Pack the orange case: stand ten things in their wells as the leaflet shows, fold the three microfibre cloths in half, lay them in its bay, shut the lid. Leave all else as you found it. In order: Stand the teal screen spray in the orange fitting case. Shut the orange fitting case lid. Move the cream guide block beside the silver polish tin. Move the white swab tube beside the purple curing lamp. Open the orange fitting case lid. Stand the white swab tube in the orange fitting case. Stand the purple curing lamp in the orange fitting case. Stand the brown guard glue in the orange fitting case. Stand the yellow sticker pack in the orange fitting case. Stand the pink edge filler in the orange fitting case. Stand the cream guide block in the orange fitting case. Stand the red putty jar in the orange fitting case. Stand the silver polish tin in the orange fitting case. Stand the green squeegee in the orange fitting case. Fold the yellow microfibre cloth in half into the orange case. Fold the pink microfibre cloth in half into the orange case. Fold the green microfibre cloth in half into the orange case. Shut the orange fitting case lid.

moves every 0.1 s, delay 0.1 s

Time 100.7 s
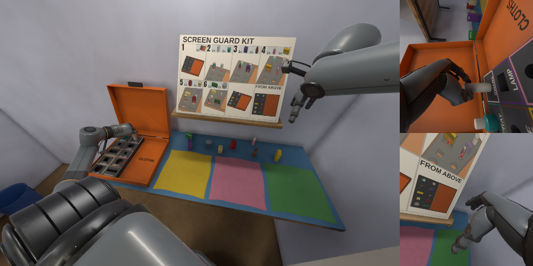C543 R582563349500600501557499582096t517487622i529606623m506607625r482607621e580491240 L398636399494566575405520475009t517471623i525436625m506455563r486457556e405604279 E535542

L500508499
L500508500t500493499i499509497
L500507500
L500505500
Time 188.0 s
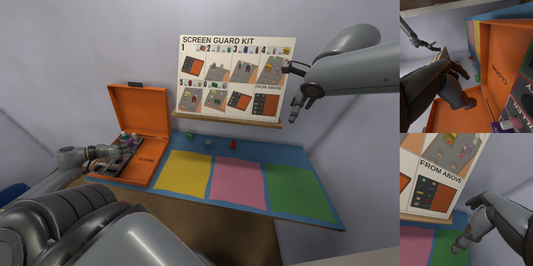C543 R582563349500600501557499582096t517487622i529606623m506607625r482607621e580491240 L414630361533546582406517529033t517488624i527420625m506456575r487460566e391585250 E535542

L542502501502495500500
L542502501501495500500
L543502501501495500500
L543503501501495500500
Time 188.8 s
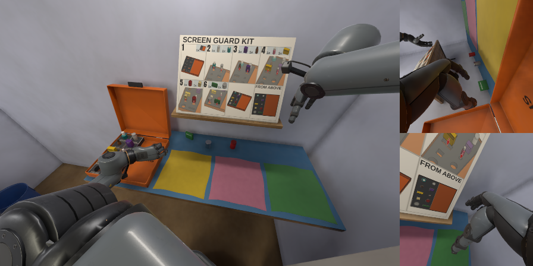C542 R582563349500600501557499582096t517487622i529606623m506607625r482607621e580491241 L453632363519542589402515514033t517488624i527420625m506456575r487460566e398595244 E535542

L543503502501495500500
L543503502501495500500
L543503503501495500500
L543503504501495500500
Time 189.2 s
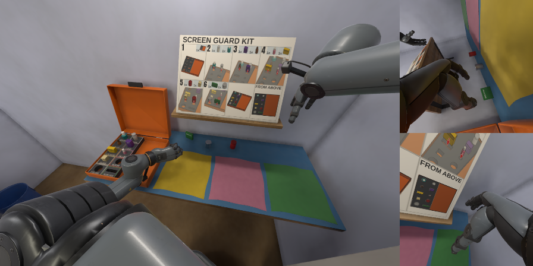C542 R582563349500600501557499582096t517487622i529606623m506607625r482607621e580491241 L472633365511541591401515506033t517488624i527420625m506456575r487460566e401601250 E535542

L542504504502495500500
L543503504500496500500
L544502505498499499500
L544501506496502499500
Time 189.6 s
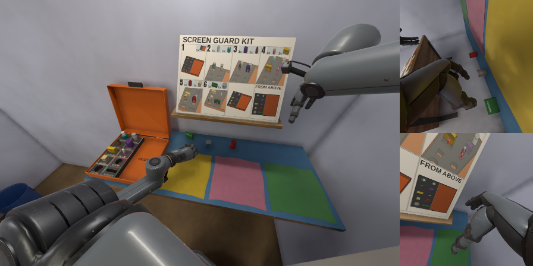C542 R582563349500600501557499582096t517487622i529606623m506607625r482607621e580491241 L491634367505540591401515499033t517488624i527420625m506456575r487460566e403605265 E535542

L546501506494504499500
L547501507493504500500
L549501507494504500500
L549501507494505499500
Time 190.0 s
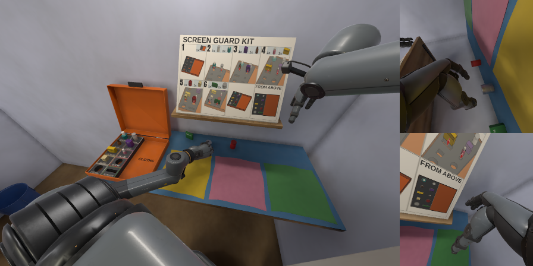C543 R583563349500600501557499582096t517487622i529606623m506607625r482607621e580491240 L511635370510547588401515502033t517488624i527420625m506456575r487460566e408602290 E535542

L548501507493505499500
L546501509493505499500
L544501510493505499500
L540502511494504499500
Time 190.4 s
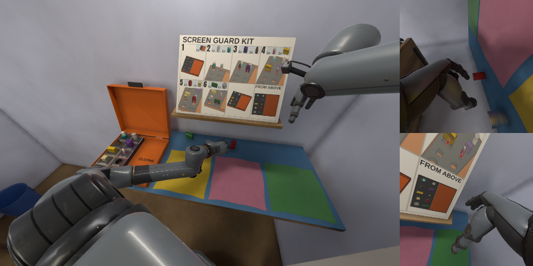C542 R582563349500600501557499582096t517487622i529606623m506607625r482607621e580491240 L532637374516555582402517508033t517488624i527420625m506456575r487460566e420601308 E535542

L536503513494504499500
L530504516494505499500
L523505518494505499500
L516509518495503499500
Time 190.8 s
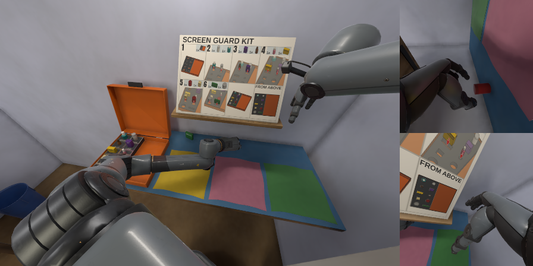C542 R582563349500600501557499582096t517487622i529606623m506607625r482607621e580491240 L545638379521561576402519511033t517488624i527420625m506456575r487460566e430600316 E535542

L510515518
L506516516
L504514512
L502508507
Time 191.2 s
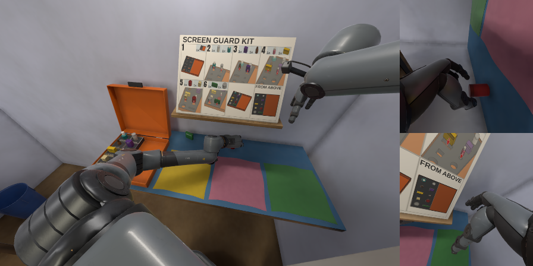C543 R582563349500600501557499582096t517487622i529606623m506607625r482607621e580491240 L551645387523564573403520513033t517488624i527420625m506456575r487460566e439601319 E535542

L500504502
L500501500
L500500500
hold
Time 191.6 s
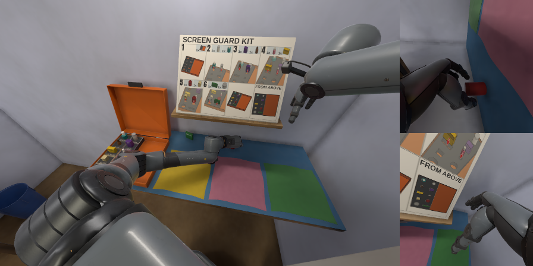C542 R582563349500600501557499582096t517487622i529606623m506607625r482607621e580491241 L551647389523564573403520513033t517488624i527420625m506456575r487460566e440602319 E535542

Lt500496500i500505500
L500499501
Li500505500
Lt500496500i500505500
L500500500t500496500i500505500
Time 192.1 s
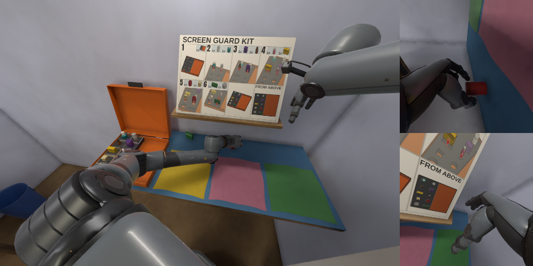C543 R582563349500600501557499582096t517487622i529606623m506607625r482607621e580491240 L551646389523564573403520513027t517485624i526425625m506456575r487460566e440601319 E535542

Lt500496500i500505500
Lt500495500i500505500
Lt500495500i500505500
Lt500495500i500505500
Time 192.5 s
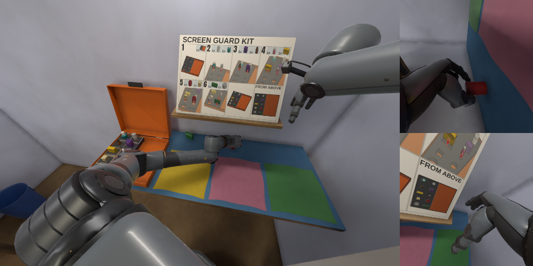C543 R582563349500600501557499582096t517487622i529606623m506607625r482607621e580491240 L551646389523564573403520513021t517481624i526430625m506456575r487460566e440601319 E535542

Lt500498499i500502499
Lt500494498i499506498m500500499r500500499
Lt500490497i499509497m500500497r500500497
Lt501490498
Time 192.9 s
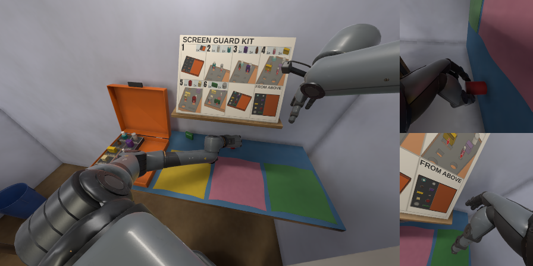C543 R582563349500600501557499582096t517487622i529606623m506607625r482607621e580491240 L551646389523564573403520513018t517479624i525433625m506456574r487460566e440601319 E535542

Lm500500497r500500497
Lm500500497r500500497
Lm500500497
Lm500500497r500500497
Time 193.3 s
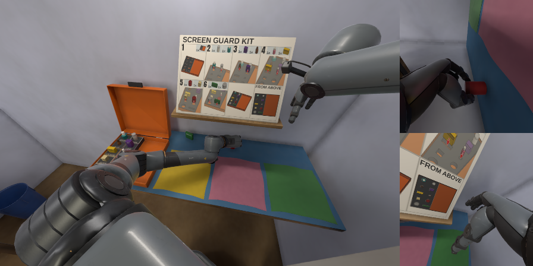C543 R582563349500600501557499582096t517487622i529606623m506607625r482607621e580491240 L551646389523564573403520513017t516478623i525433625m506456570r487459561e440601319 E535542

L499496497
L497491492i499509498m500500497r500499497
L494489487
L491488483502499500500
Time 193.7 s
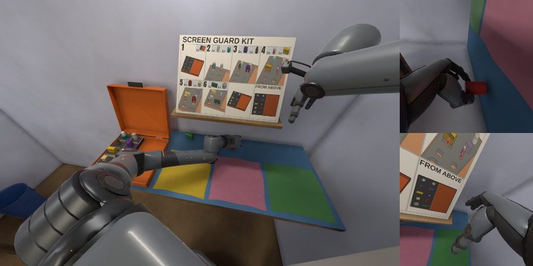C543 R582563349500600501557499582096t517487622i529606623m506607625r482607621e580491240 L550644387523564573403520513017t516478623i525433625m506456567r487459559e438601319 E535542

L485488481504497500500t502491499m500500497r500499498
L479489480505496500500e477505483
L473491480506495500500e474505479
L469492481507495500500
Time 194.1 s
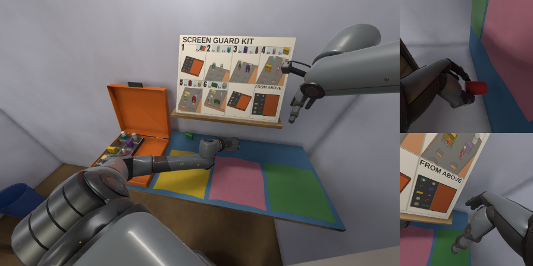C543 R582563349500600501557500582096t517487622i529606623m506607625r482607621e580491240 L541639377519559578402519509017t517478624i525433625m506456564r486458556e427602312 E535542

L465494482507495500500
L462495484506495501500
L460495485506495500500
L459496487506495500500
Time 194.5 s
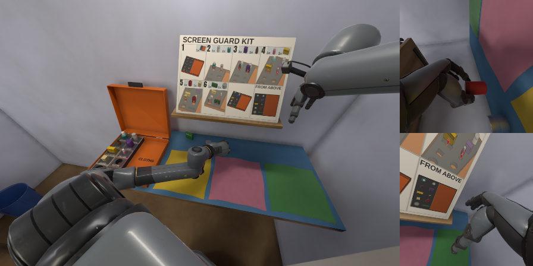C543 R582563349500600501557500582096t517487622i529606623m506607625r482607621e580491240 L525636370513551585402518504017t517478624i525433625m506456563r486458556e414604297 E535542

L459497488507495500500
L460497489507495500500
L461498491505496501500
L463498492503499501500
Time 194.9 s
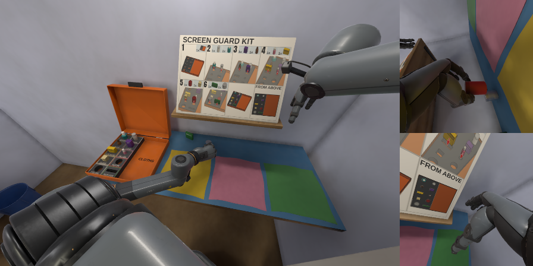C542 R582563349500600501557500582096t517487622i529606623m506607625r482607621e580491241 L509634366508544589402518499017t517478624i525433625m506456563r486458556e407605283 E535542

L463498493501502500500
L462498495500503500500
L462497496499504500500
L462497496498504500500
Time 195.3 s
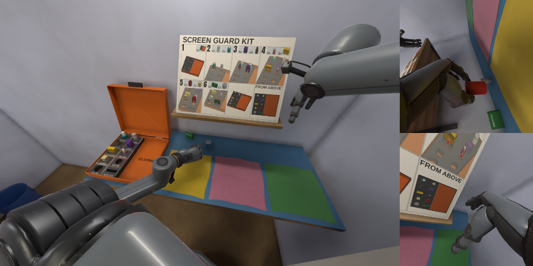C543 R583563349500600501557500582096t517487622i529606623m506607625r482607621e580491241 L493633363510543590402518503017t517478624i525433625m506456563r486458556e401602265 E535542

L461497497499504500500
L461497498499505500500
L461497499498505501500
L461497499498504501500
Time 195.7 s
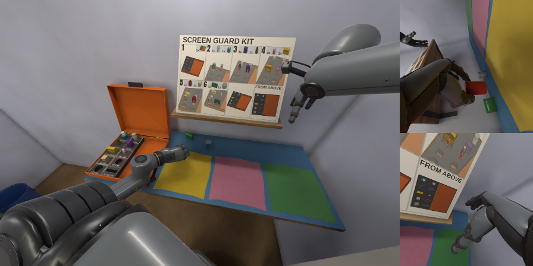C542 R582563349500600501557499582096t517487622i529606623m506607625r482607621e580491241 L474631361518546587402518511017t517478624i525433625m506456563r486458556e397596250 E535542

L460498499499504500500
L460498499499504500500
L461498499498504500500
L461498499498505500500
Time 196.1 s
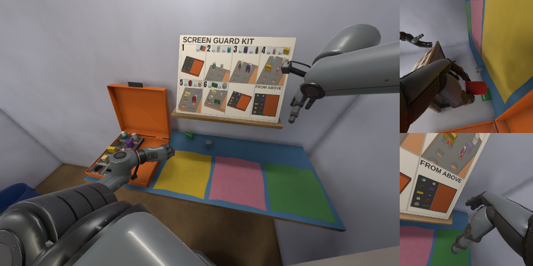C542 R582563349500600501557499582096t517487622i529606623m506607625r482607621e580491241 L456630361523548585403518517017t517478624i525433625m506456563r486458556e395592245 E535542

L460499499499505500500
L461499499499504501500
L461499499498504501500
L461498498498504500500
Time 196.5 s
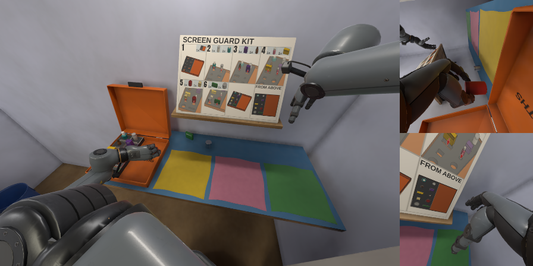C543 R582563349500600501557499582096t517487622i529606623m506607625r482607621e580491240 L441630360528550582404518522017t517478624i525433625m506456563r486458556e394588245 E535542

L462499496497502500500
L462500495496498500500
L462501494495495500500
L462502492494494500500e500496492
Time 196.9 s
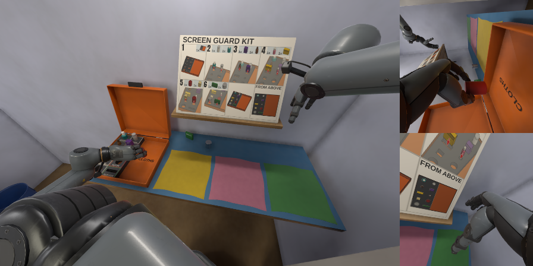C543 R582563349500600501557499582096t517487622i529606623m506607625r482607621e580491240 L422630357528555579404520521017t517478624i525433625m506456563r486458556e391583244 E535542

L463503491494494500500e503503492
L462503493494493500500e503504495
L463504496494494500500e503506500
L464505498494494499500t503491499m500499500r500499500e501504504
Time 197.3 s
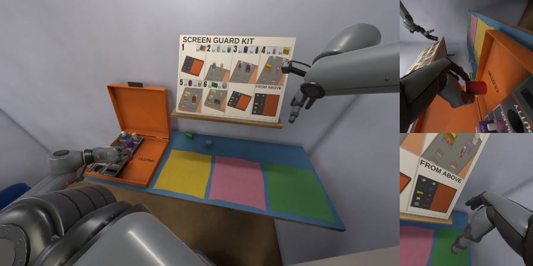C542 R582563349500600501557499582096t517487622i529606623m506607625r482607621e580491241 L405632354522561576403521510017t517478624i525433625m506456563r486458556e392584243 E535542

L468507501495495499500
L473507504
L481508506499499500500
L487507506
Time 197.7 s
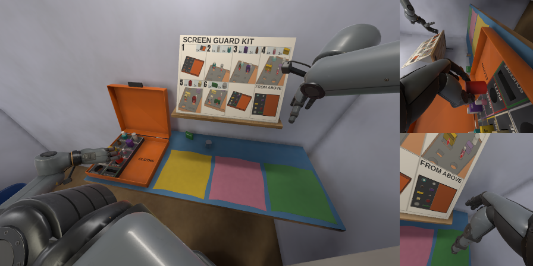C542 R583563349500600501557499582096t517487622i529606623m506607625r482607621e580491240 L393635356519565574403523505017t518478624i525433625m506455563r486457556e391585247 E535542

L492504503
L497501501
hold
hold
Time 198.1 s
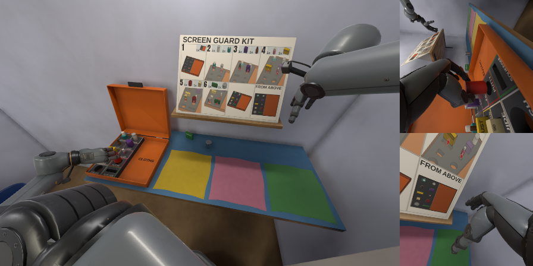C543 R582563349500600501557499582096t517487622i529606623m506607625r482607621e580491240 L391636356519565574403523505017t518478624i525433625m506455563r486457556e391585249 E535542

hold
L500502500501500502500
L500504500t500491498
L500504500502500502500
L500504500502500502500
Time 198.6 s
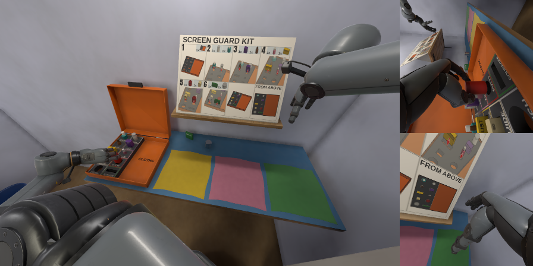C543 R582563349500600501557499582096t517487622i529606623m506607625r482607621e580491240 L391637357517564575402521505017t517478624i525433625m506455563r486457556e392586249 E535542

L500503500501500502500
hold
L500502499
L500503499
